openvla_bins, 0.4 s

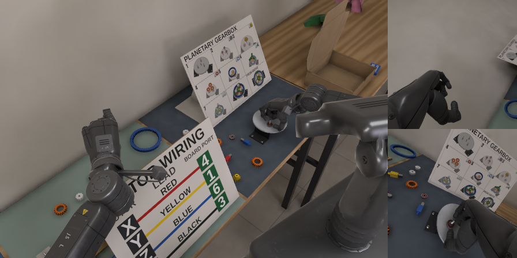R 281 -16 1277, -12 72 68, -62 -59 51, 18, tips 17 23 107, 17 70 108, 6 43 71, -10 41 62, -22 39 56. L -209 12 842, -27 -3 96, 12 99 6, 19, tips 16 -23 106, 17 -71 108, 6 -43 74, -10 -40 66, -21 -39 60. Base. Camera 958, 0 -70 -72

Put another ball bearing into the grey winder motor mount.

127 117 118 128 128 128 50 128 128 128 128 128 128 128 128 129 128 128 130 128 128 129 128 128 128 128 128 128 51 128 128 128 128 128 128 128 128 128 128 128 128 128 128 128 128 128 128
